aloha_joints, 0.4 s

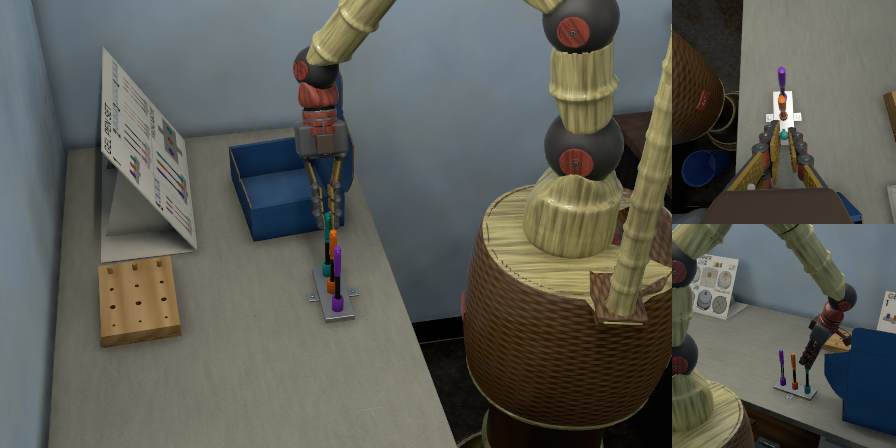R joints 20 10 32 104 27 51 -144, 466 -54 148, -9 40 -91, 97 25 1, 12. Torso joints 250. Base. Camera 367 1310 1193, 5 -79 -61, -100 -6 0
[0.347, 0.179, 0.550, 1.814, 0.463, 0.893, -2.520, 0.09, 0.250, 0.000, 0.000, 0.000]

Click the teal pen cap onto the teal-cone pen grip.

[0.347, 0.200, 0.538, 1.821, 0.465, 0.880, -2.526, 0.00, 0.250, 0.000, 0.000, 0.000]
